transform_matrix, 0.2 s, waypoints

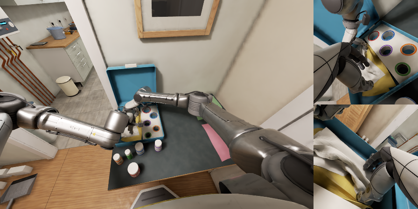R 660 71 25, 2 4 -100, 3 100 4, 68, tips 11 6 133, 24 90 136, 7 90 136, -11 90 131. L 490 58 113, -6 1 -100, -99 12 6, 40, tips 14 -23 134, 25 -78 135, 7 -79 135, -12 -79 131. Base. Head -12 46. Camera 135 -16 661, 68 -14 -72, -20 -98 0
right matrix: -0.999 0.027 0.024 0.660 0.028 0.999 0.041 0.071 -0.022 0.042 -0.999 0.025; gripper: 0.068; thumb: 0.011 0.006 0.133; index: 0.024 0.090 0.136; middle: 0.007 0.090 0.136; ring: -0.011 0.090 0.131
left matrix: -0.115 -0.991 -0.064 0.490 -0.993 0.115 0.005 0.058 0.002 0.064 -0.998 0.113; gripper: 0.040; thumb: 0.014 -0.023 0.134; index: 0.025 -0.078 0.135; middle: 0.007 -0.079 0.135; ring: -0.012 -0.079 0.131
base: 0.000 0.000 0.000
head: -0.202 0.799

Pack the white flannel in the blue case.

right matrix: -0.999 0.026 0.021 0.660 0.027 0.998 0.049 0.077 -0.020 0.050 -0.999 0.023; gripper: 0.051; thumb: 0.012 0.012 0.134; middle: 0.007 0.091 0.136; ring: -0.011 0.091 0.131
left matrix: -0.115 -0.991 -0.064 0.491 -0.993 0.115 0.005 0.058 0.003 0.065 -0.998 0.113; gripper: 0.039; ring: -0.011 -0.080 0.131
base: 0.000 0.000 0.001
